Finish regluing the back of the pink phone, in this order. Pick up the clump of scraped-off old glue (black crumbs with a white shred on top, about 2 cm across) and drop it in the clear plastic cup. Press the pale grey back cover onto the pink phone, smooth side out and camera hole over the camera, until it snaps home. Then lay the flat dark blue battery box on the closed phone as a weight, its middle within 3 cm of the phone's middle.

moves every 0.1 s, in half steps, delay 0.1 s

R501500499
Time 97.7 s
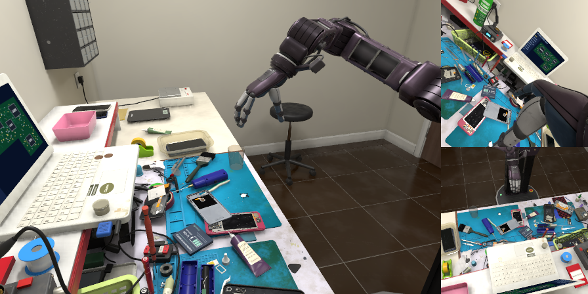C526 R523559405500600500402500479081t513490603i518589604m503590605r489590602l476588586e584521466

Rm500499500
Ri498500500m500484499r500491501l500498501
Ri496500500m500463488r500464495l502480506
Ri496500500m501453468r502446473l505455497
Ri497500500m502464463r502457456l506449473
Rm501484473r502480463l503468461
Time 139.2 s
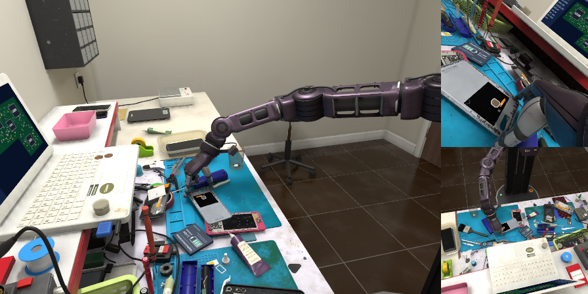C526 R481623428501600490412497452051t513495604i513580606m506537557r492535551l482534546e564564448

R504508498
hold
hold
hold
Rt500503501i500501500
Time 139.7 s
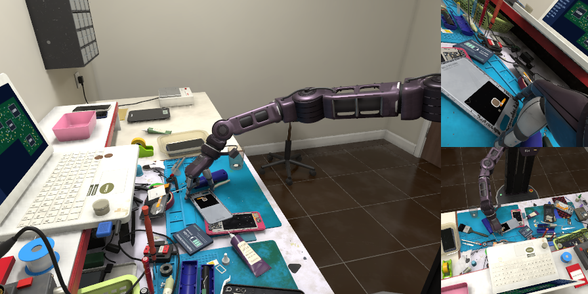C526 R481625428501600490412497452051t513495604i513580606m506537557r492535551l482534546e564565448

Rt499500500i500501500
Rt500498500i500502500
Rt500495499i500503499
hold
Rt500497499m500500501r500500501l500500501
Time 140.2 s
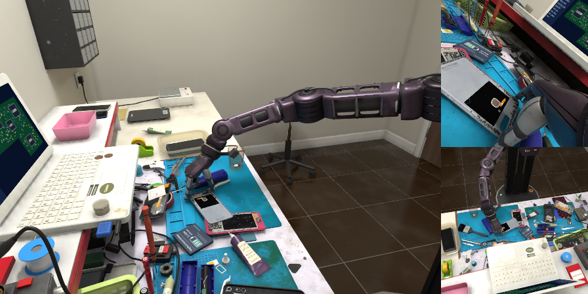C526 R481625428501600490412497452055t512492604i513581606m506537557r492535551l482534546e564565448

Ri500505498m500500503r500500502
Ri500507498m500500504
Rr500500502l500500501
Rl500500501
Ri500503499m500500501r500500502l500500501
Rl500500501
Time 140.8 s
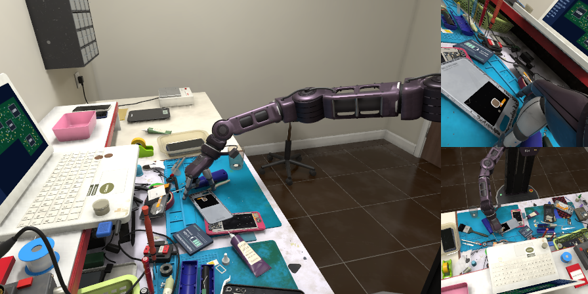C526 R481625428501600490412497452061t512489603i513589604m506537562r492535554l482534548e564565448

hold
Rr500499501l501499502
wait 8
R504500498500504500500
R505502497500508500500
hold
hold
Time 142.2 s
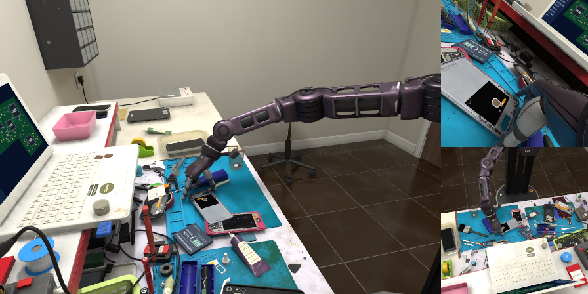C526 R481626428501600490411497455061t512489603i513589604m506537562r492534556l482533550e564564449

hold
Rt500508501i500495501
hold
Ri500495501
Rt500505501i500494501
Rt500501500i500497500
